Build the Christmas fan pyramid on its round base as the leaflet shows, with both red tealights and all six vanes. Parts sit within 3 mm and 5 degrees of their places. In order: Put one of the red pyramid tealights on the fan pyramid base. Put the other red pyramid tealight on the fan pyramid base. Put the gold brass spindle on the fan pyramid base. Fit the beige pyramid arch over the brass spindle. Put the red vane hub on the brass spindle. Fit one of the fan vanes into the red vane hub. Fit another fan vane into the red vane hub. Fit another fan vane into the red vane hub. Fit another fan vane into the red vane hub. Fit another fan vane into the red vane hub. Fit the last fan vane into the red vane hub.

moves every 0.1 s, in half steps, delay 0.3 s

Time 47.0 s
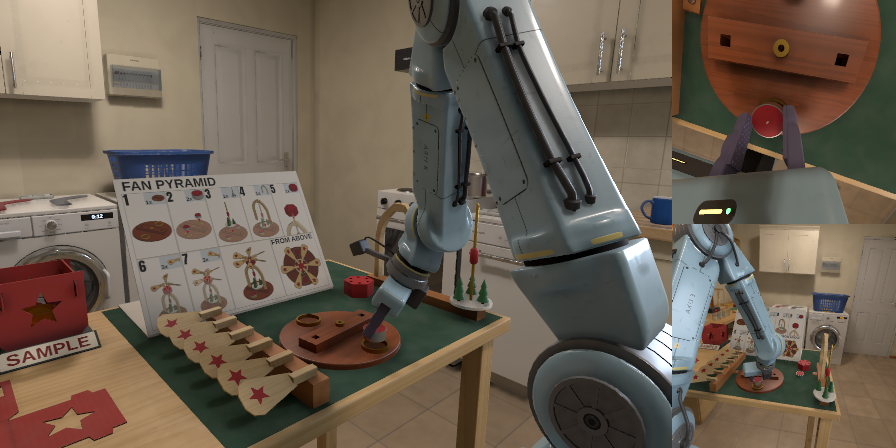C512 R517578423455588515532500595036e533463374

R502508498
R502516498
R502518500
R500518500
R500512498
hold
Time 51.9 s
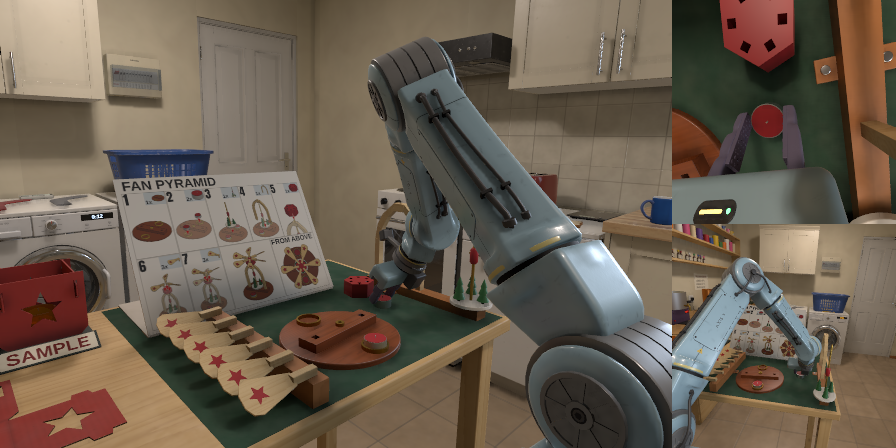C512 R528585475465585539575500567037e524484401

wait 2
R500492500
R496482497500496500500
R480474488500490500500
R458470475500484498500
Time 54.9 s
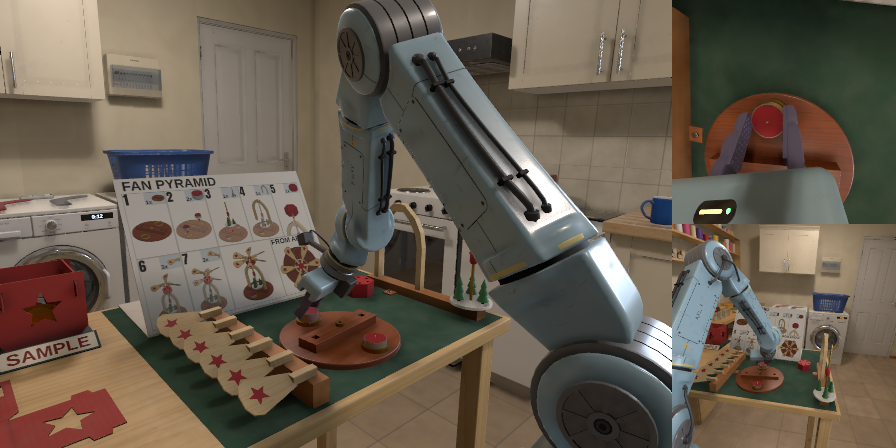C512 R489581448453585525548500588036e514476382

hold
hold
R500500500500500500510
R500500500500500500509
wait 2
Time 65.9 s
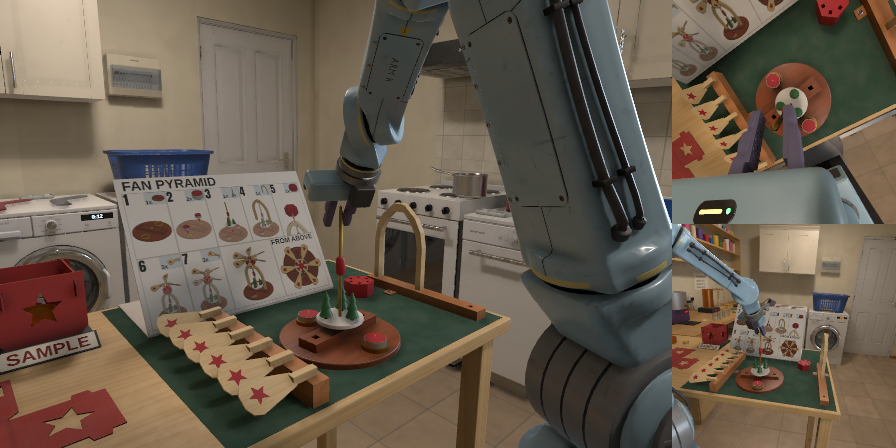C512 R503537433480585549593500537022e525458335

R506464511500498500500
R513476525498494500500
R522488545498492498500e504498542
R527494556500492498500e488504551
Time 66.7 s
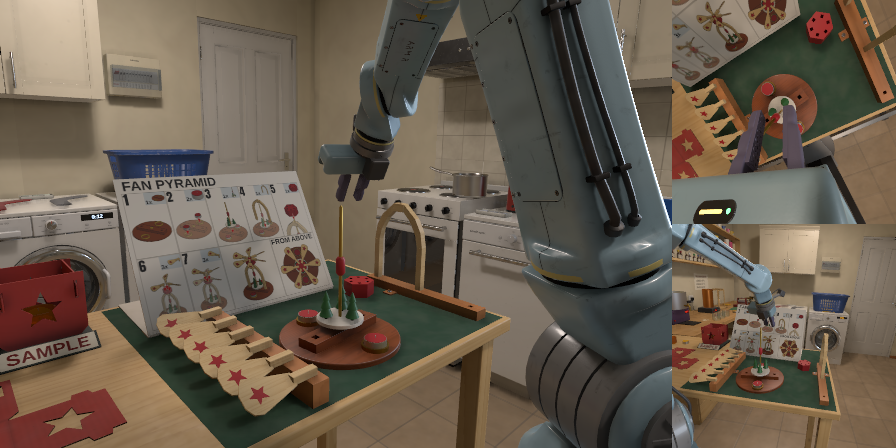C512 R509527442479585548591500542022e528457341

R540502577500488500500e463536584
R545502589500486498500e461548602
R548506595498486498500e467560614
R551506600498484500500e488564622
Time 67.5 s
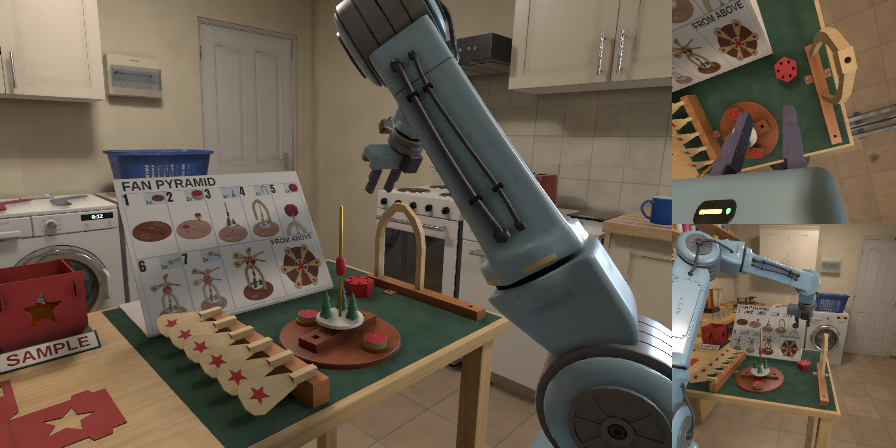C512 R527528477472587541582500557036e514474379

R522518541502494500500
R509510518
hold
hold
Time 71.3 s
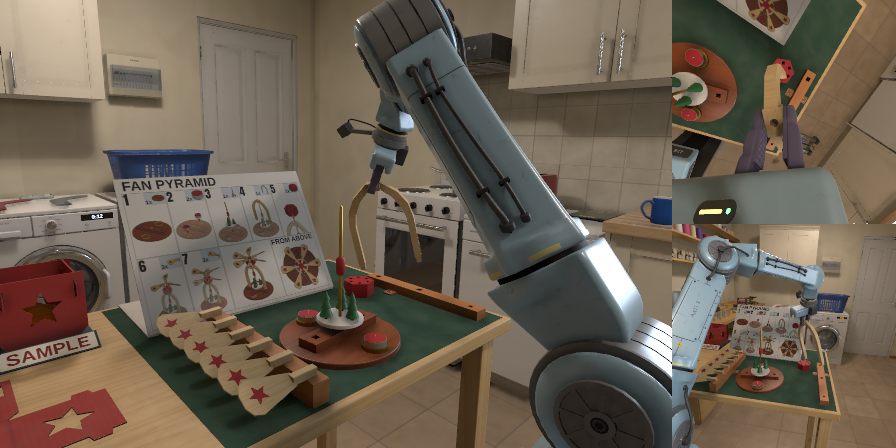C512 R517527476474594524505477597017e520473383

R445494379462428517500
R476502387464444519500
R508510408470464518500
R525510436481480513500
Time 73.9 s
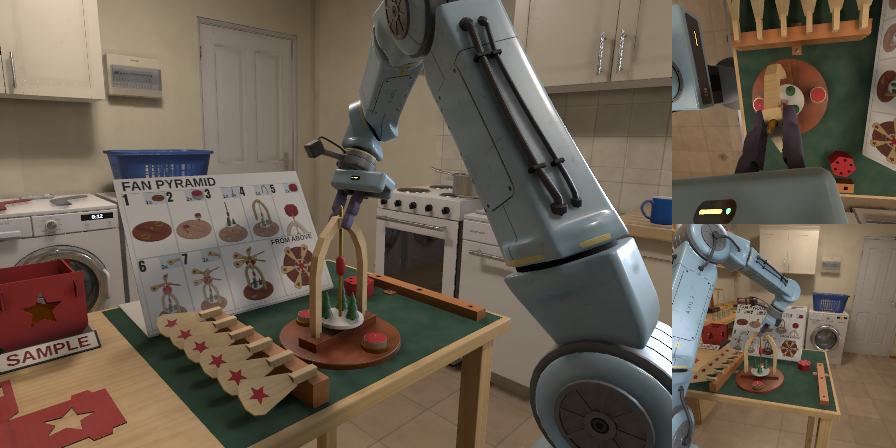C512 R500539431468586461423500564017e526466375

hold
hold
hold
R500502500500500500515
hold
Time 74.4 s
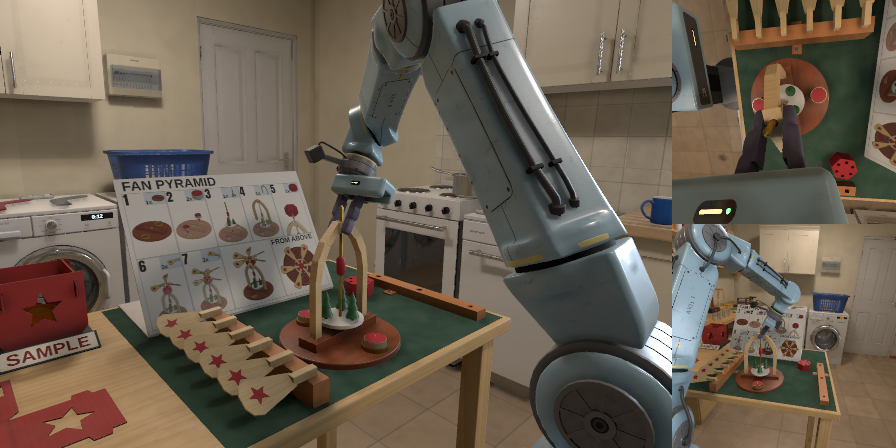C512 R500540431468586461423500564017e526466375

hold
hold
hold
hold
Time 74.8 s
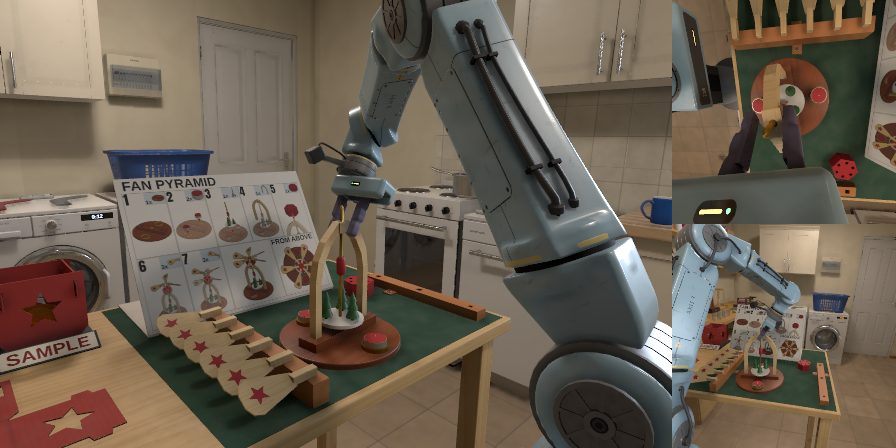C512 R500540431468586461423500564032e526466375

hold
hold
hold
hold
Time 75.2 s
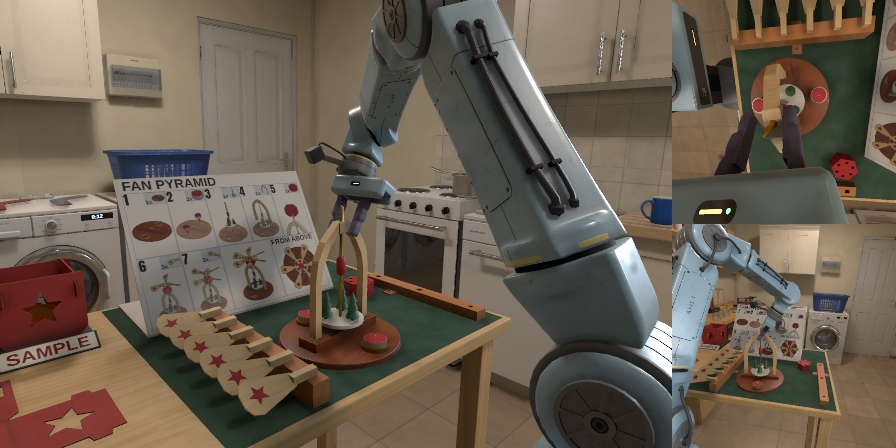C512 R500540431468586461423500564032e526466375

hold
R495490503
R491478506
R493460507
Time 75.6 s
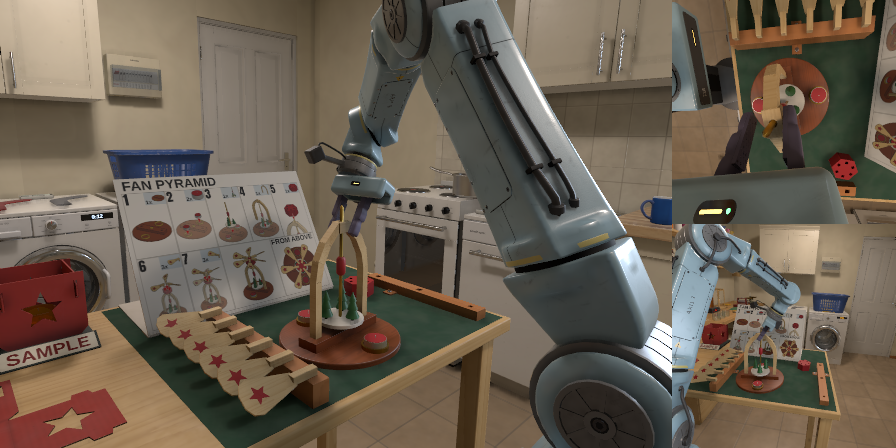C512 R500540431468586461423500564032e526466375

R498448502
R502454500500502500500
R501470504503508496500
R510482520510520490500
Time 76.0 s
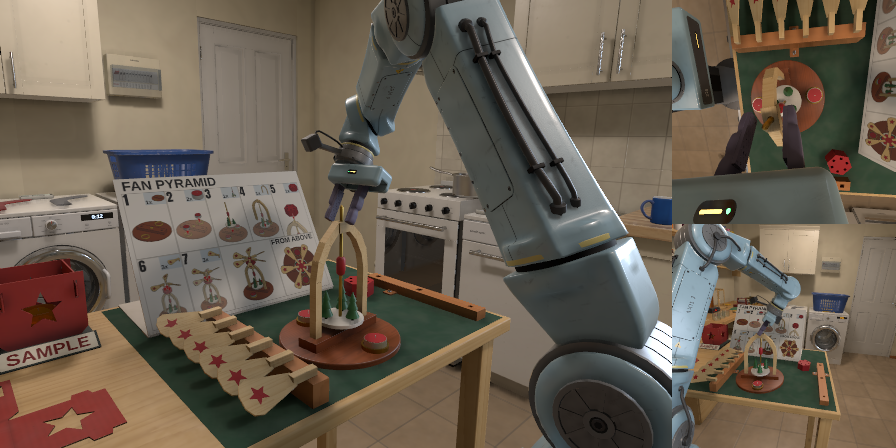C512 R499534432468586461423500564032e527466375

R521490539519532485500
R535504568528546483500
R547518593534558482500
R552534608535568487500
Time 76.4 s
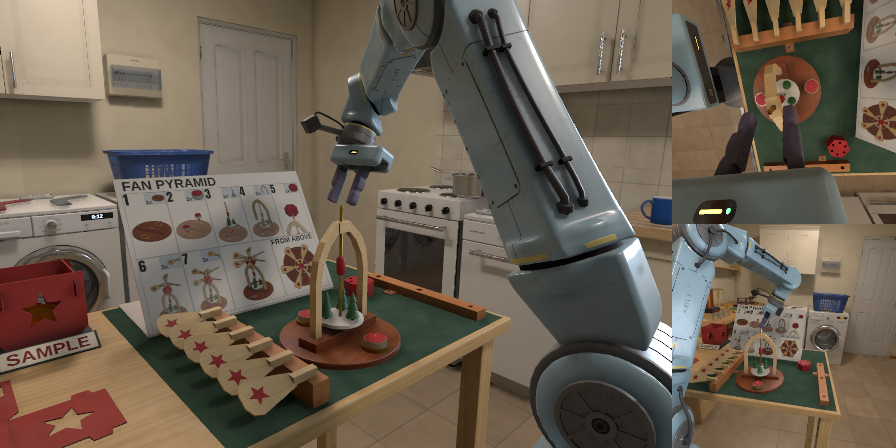C512 R502527436469591472433500574032e528464371

R550548616532576494540e455528524
R544560615526580503500
R539572610520582510500
R533580600513584519500
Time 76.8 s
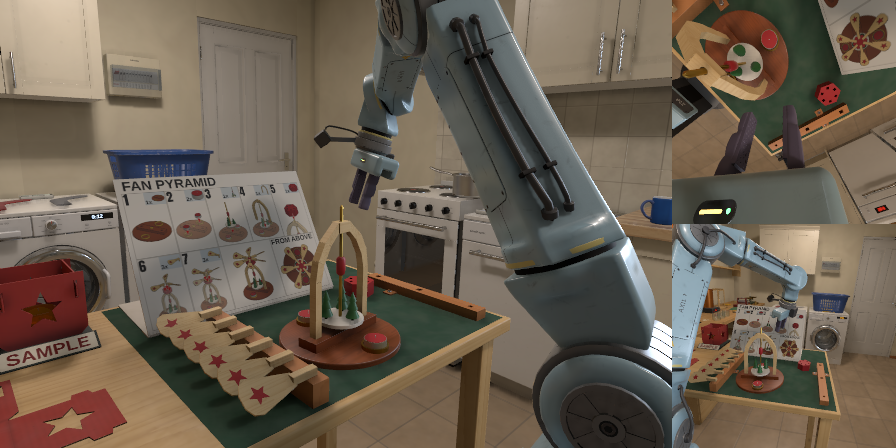C512 R511533455473596505468486594032e525465372

R526588595507586528500
R518594583502584533500
R514598572495582536500
R507594558491568533500
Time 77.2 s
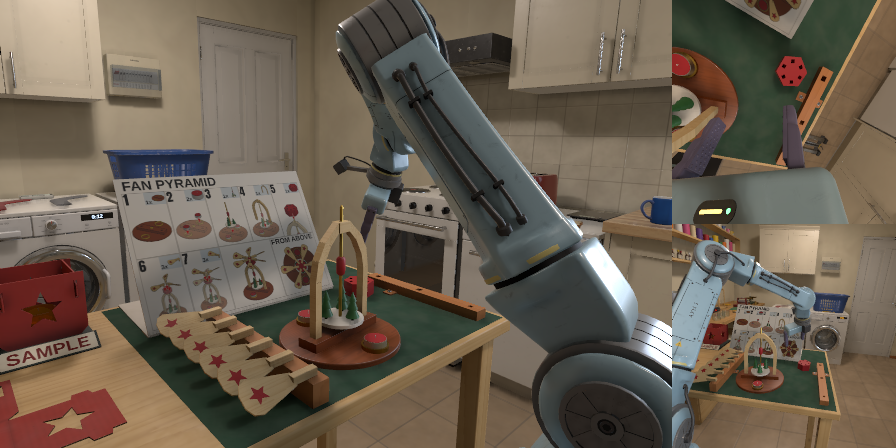C512 R518548478476592532529475592072e514476383

R504584544492554531500
R501562525494534521500e487552534
R502544513496518511500
R499524504499508506500
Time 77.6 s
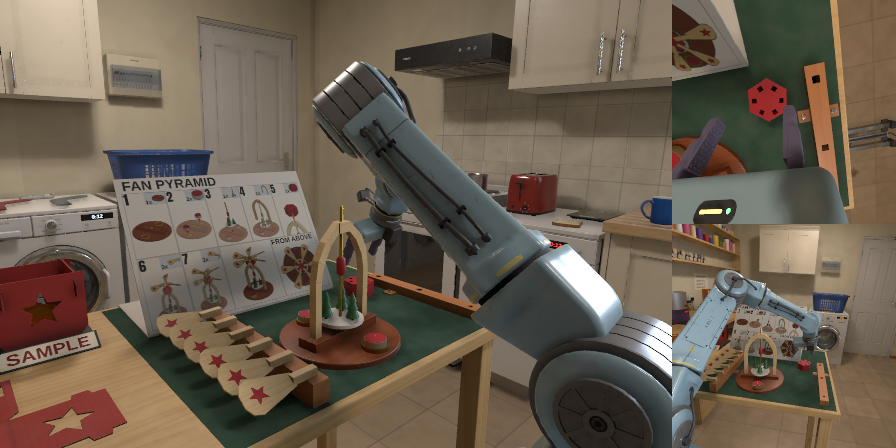C512 R521568492476588542578492562072e507493397

hold
R500500500500500500500
hold
hold
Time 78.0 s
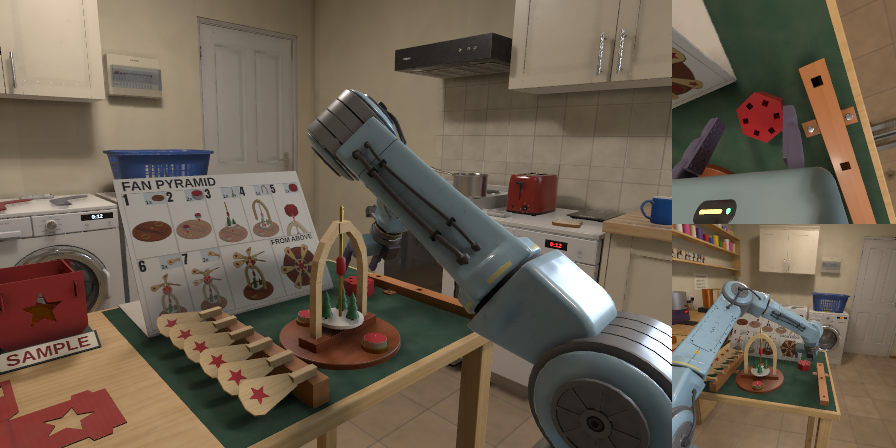C512 R521576495474586543586500551072e505501403

hold
R500514500
R500528498500498500500
R500536498
R498534498
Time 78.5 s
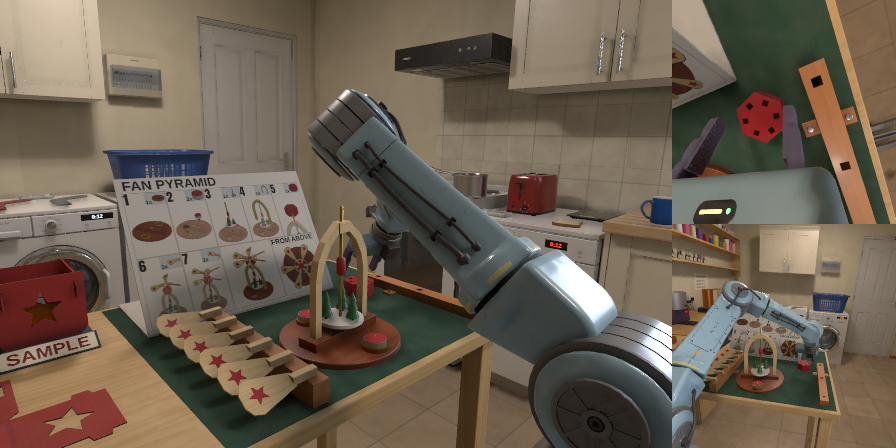C512 R521576495474587543586500552072e505501403

R496534497
R496526497
R498516498
R500506500
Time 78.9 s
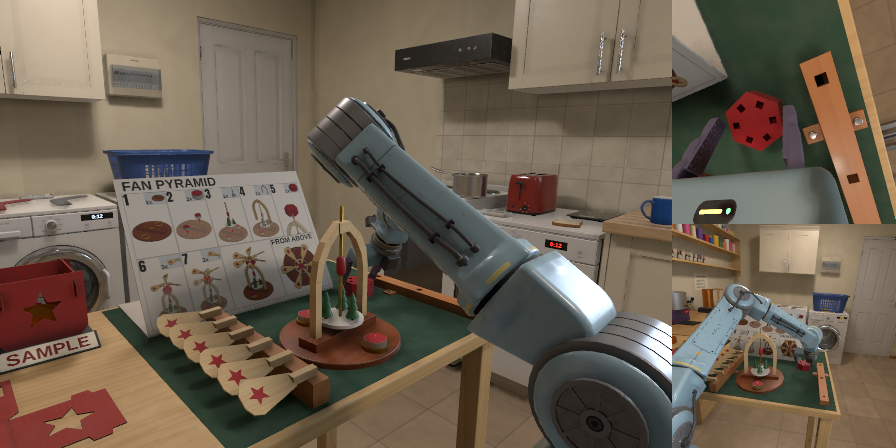C512 R521582495474587543585500552072e505503404

hold
hold
R500500500500500500481
hold
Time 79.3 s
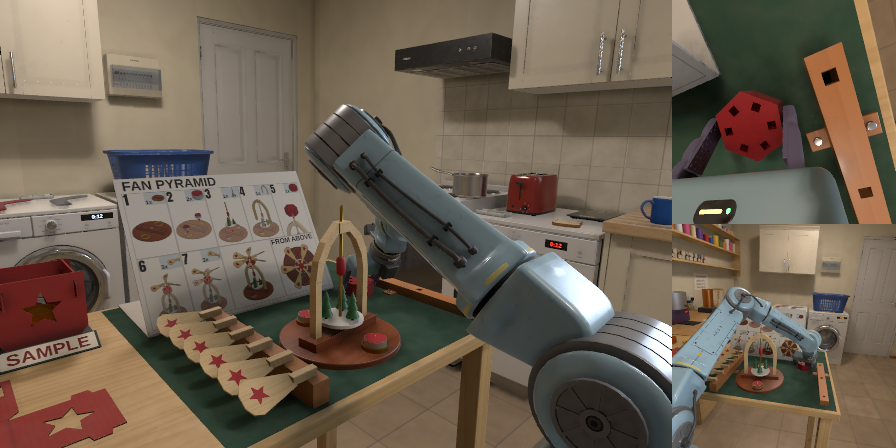C512 R520586494474587543585500552072e504505405

hold
hold
hold
hold
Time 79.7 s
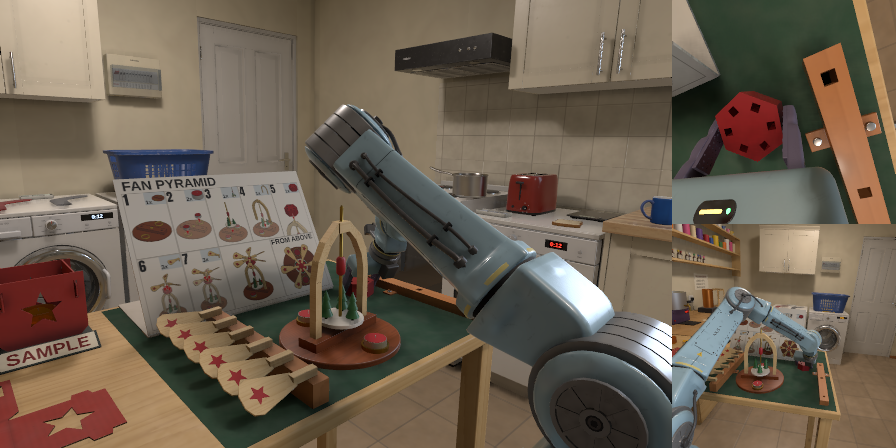C512 R520586494474587543585500552059e504505405

hold
R500500500500500500490
hold
hold
hold
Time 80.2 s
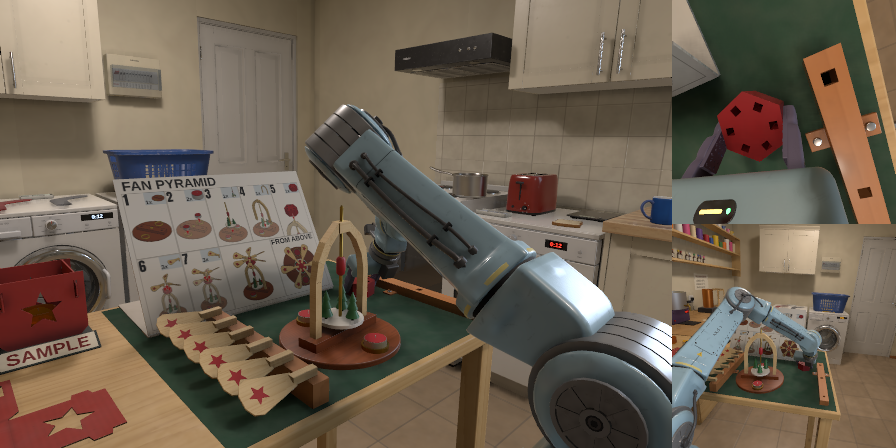C512 R520586494474587543585500552058e504505405

hold
R500486500
R498468498500498500500
R496442487500496500500
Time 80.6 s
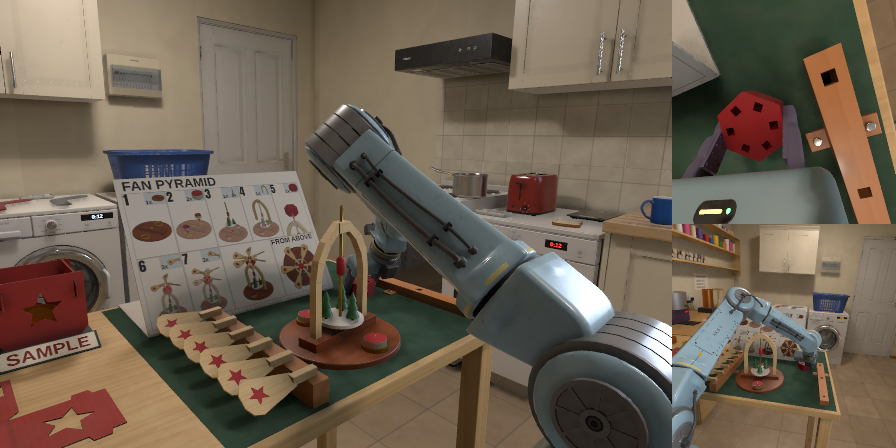C512 R520586494474587543585500552058e504505405

R493420476500494500500
R487404461498494500500
R484396448498492500500
R484394440500490500500e506428428
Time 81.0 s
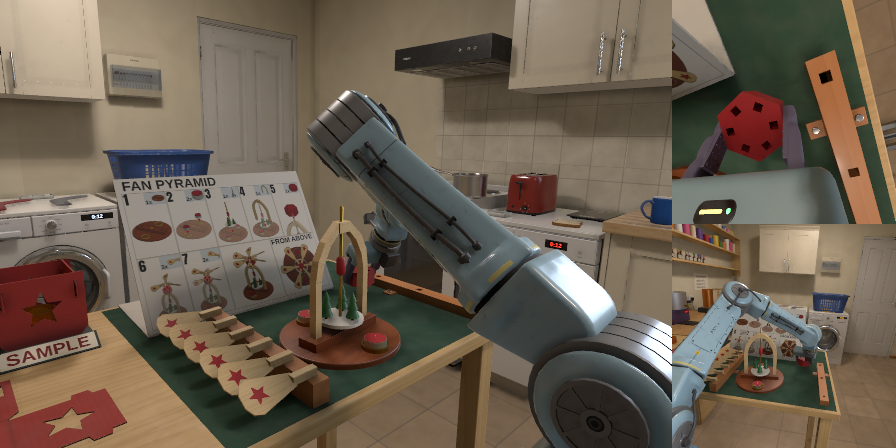C512 R520577493473586542584500554058e505501403

R482398435500488500500
R479402431498488500500
R480404425498488500500
R480406416498486500500
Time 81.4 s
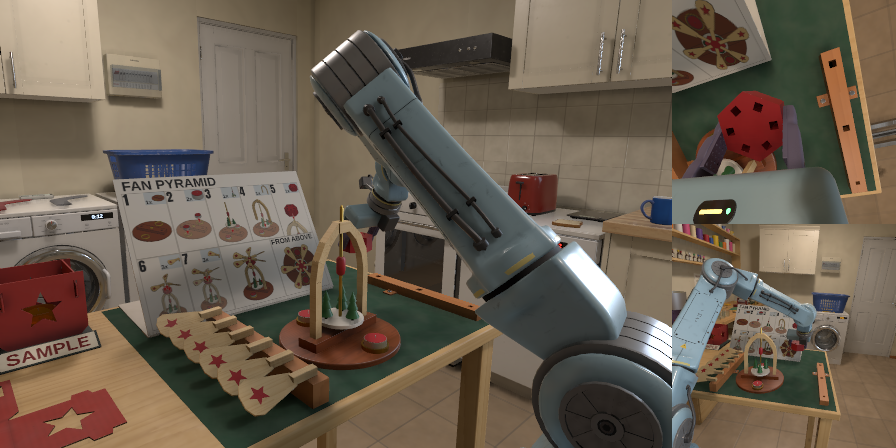C512 R516555481470587540580500560058e507485389

R481414413500486500500
R481422411500486500500
R481434411500486500500
R483454411500486502500
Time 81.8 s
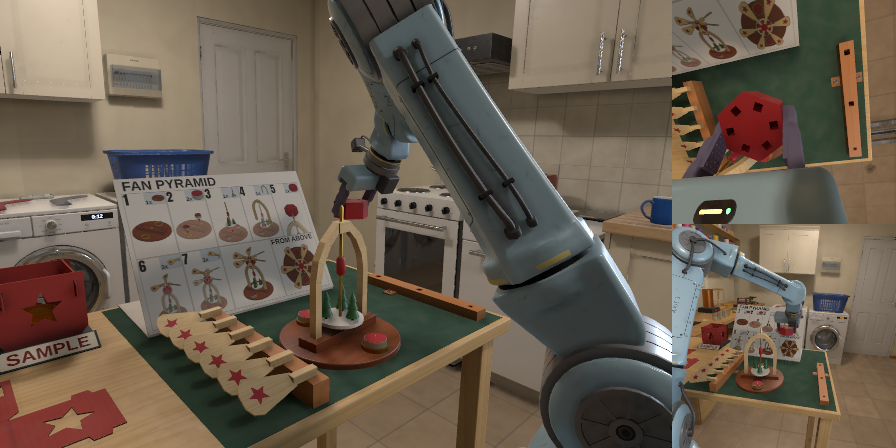C512 R511532462466587536573500568058e515467365

R486476416498488502500e568464426
R489496434498492500500e564472447
R492514458e540484471
R496518479500498500500e517494487
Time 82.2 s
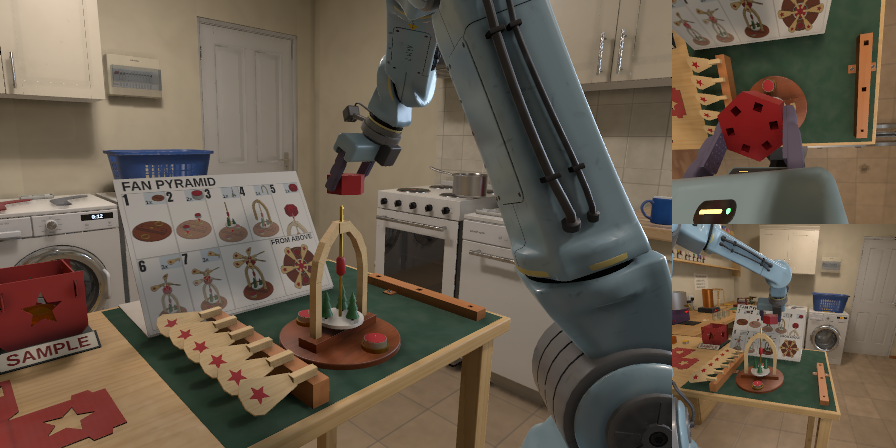C512 R508522445462586534567500575058e524460351

hold
hold
hold
hold
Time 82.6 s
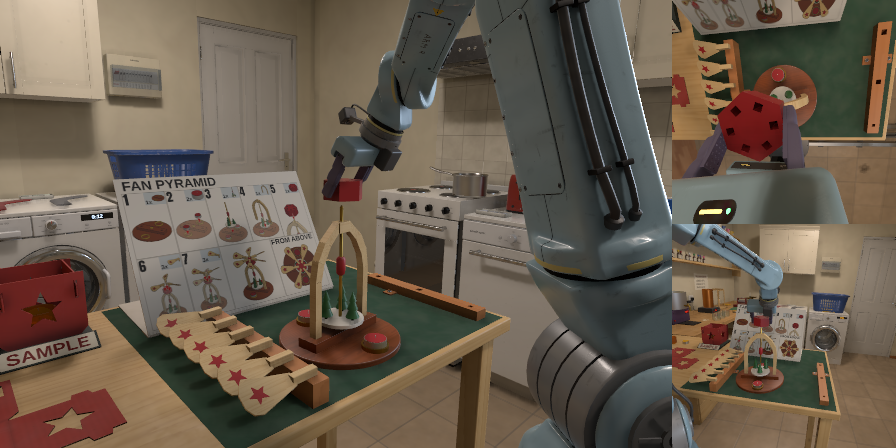C512 R507524437461586532564500577058e533456343

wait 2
R498508500
R496516499
R496520499
R500522500
R502526500
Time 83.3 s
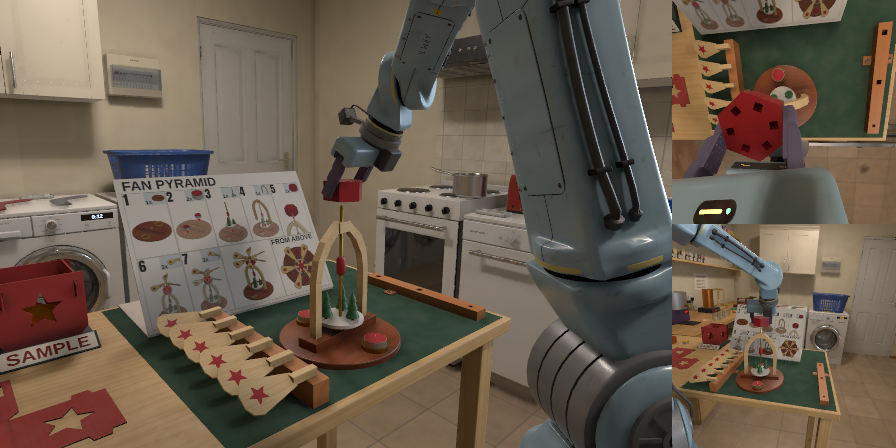C512 R507525437461586532564500577058e533456343

R500526500
R500516498
hold
R500502500
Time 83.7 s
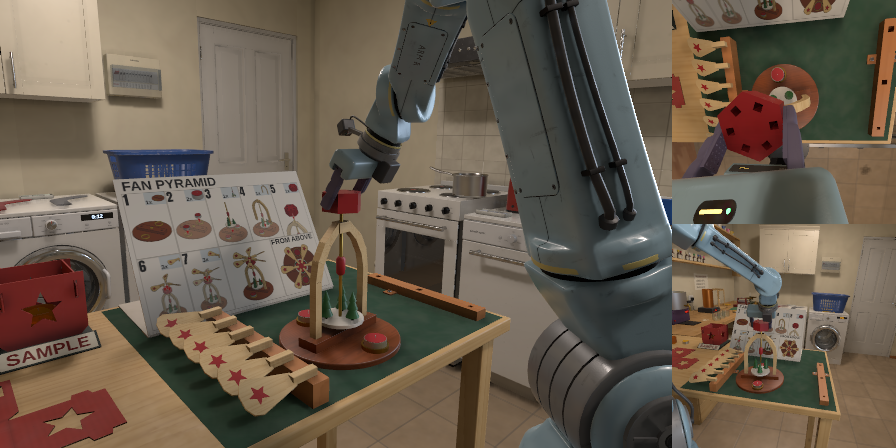C512 R507530437461586532564500577058e531456345

hold
hold
R500502500500500498514
hold
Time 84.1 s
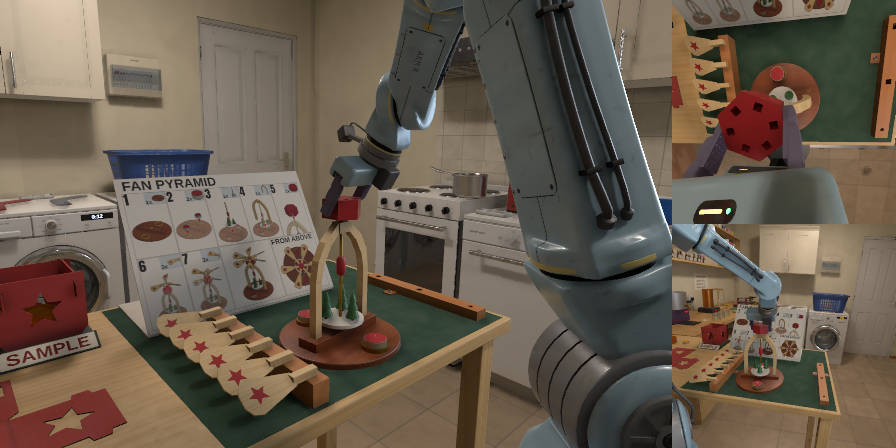C512 R506532437461586532564501577058e531457345

hold
hold
hold
hold
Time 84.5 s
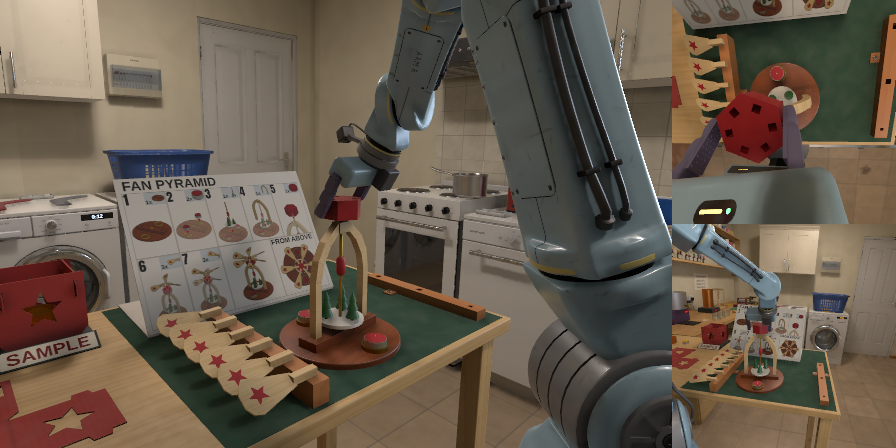C512 R506532437462587532564500577072e530457345

R505490505
R508480510
R507472507
R500470502502498500500
R494472499507484493500
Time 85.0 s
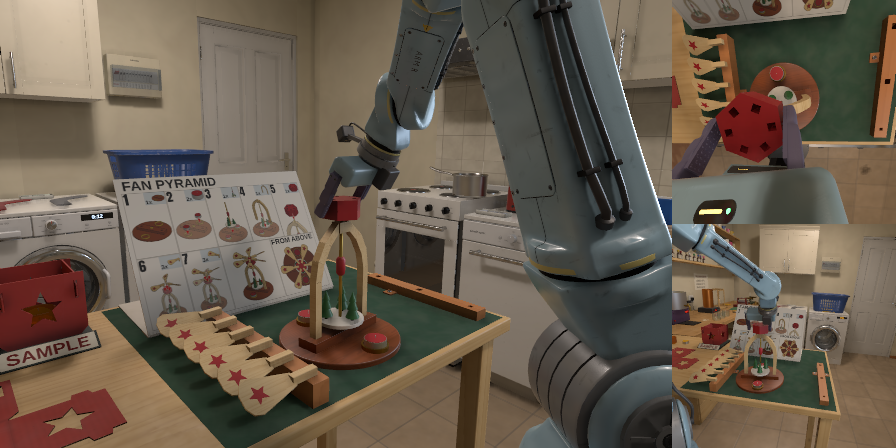C512 R507531437462587532564500577072e530457345

R490478498513468484500
R471482492524450480500
R451482488531436478500
R436488485535428476500
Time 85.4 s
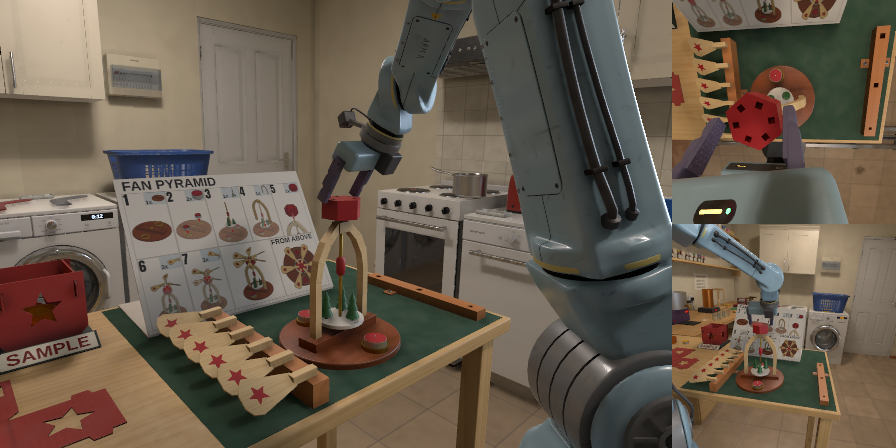C512 R507525438462587532558495582072e534456344

R424498485540422475500
R420508482540424473500
R420516484539426469500
R420524484538426465500
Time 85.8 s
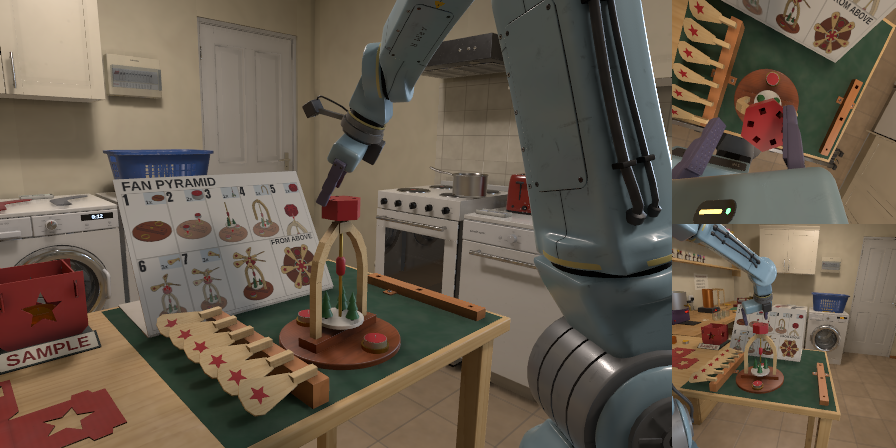C512 R498522436461586534517471594072e538455343

R423530487538424463500
R429534488535424458500
R434538491534426454460
R438542492532426451460
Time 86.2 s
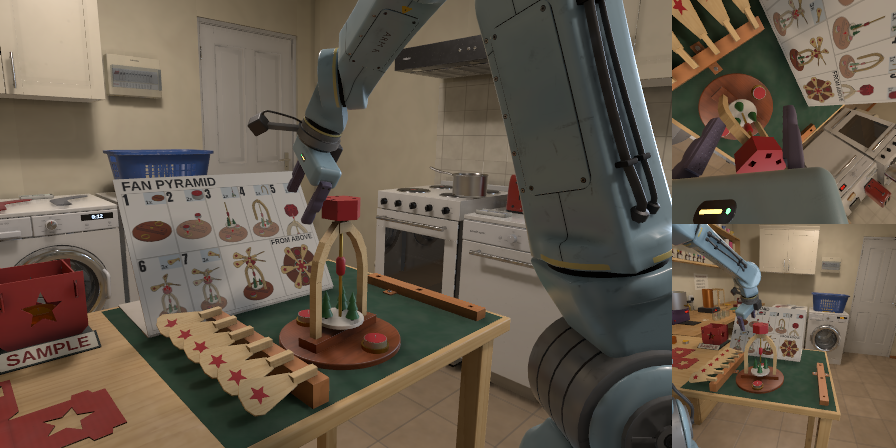C512 R480525433461585536457449575072e533456344

R444542493528426451460
R452544496523426447462
R456546497519428445500
R462548498518426442500e435538509
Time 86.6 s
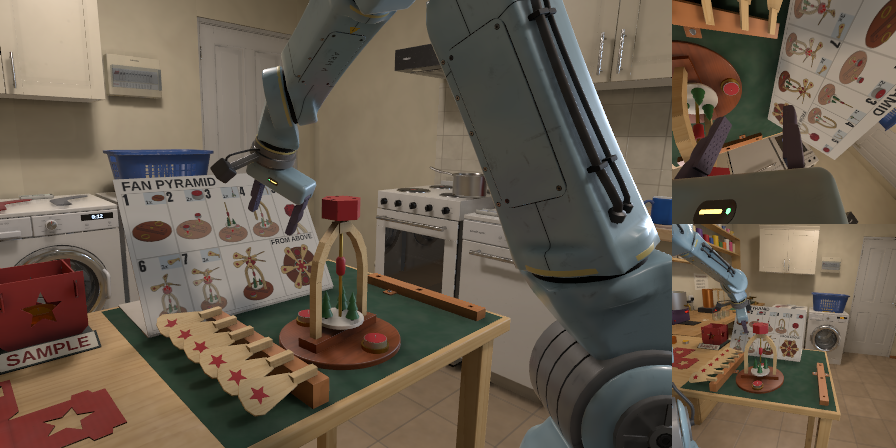C512 R466533431469588537412459523058e521460346

R465548499514426442500
R469548500508426440500
R473548503504426440500
R479546502500428439500
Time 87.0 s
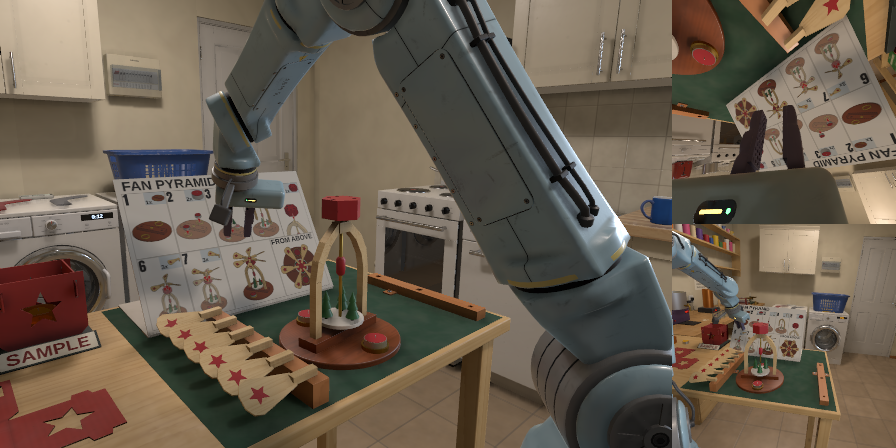C512 R455544430488592538408504460020e505469349

R483546503496426438500
R485544503490426439500
R489544504485426440500
R491542504481428441500
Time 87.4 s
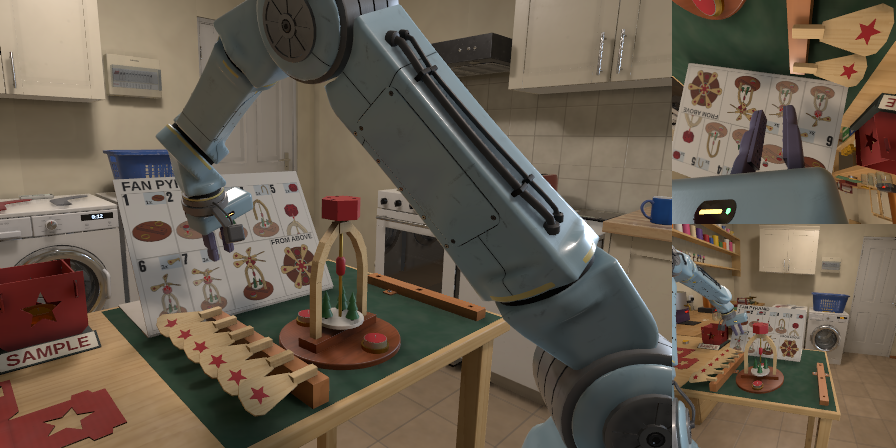C512 R450553431507592538446535424020e497476353

R495540503479430443500
R495538503475430444500e468544518
R498534502473436450500
R500526502477450463500
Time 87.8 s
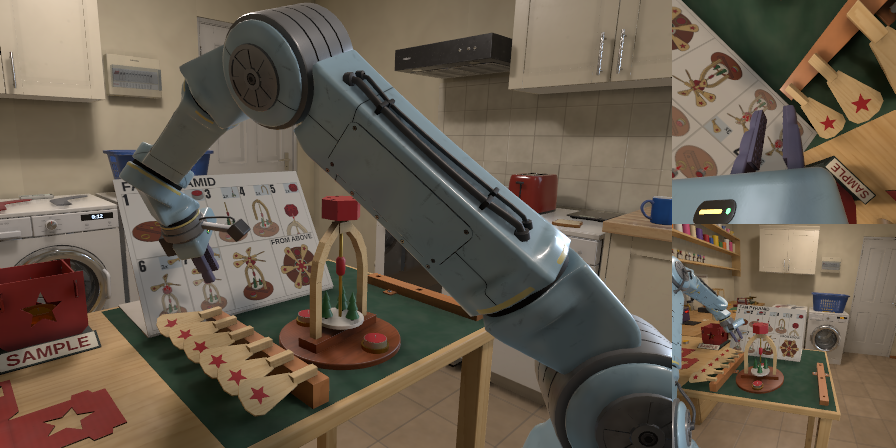C512 R448563432530588538520533408020e486489361

R500516500484466476500
R502506500492482488500
hold
hold
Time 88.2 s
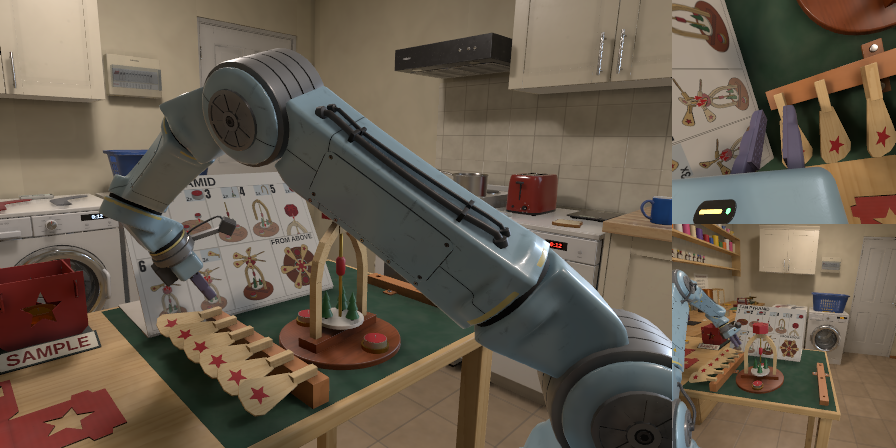C512 R447570432541583538560506420020e482494363

hold
hold
R502510502
R504518503
R503526505
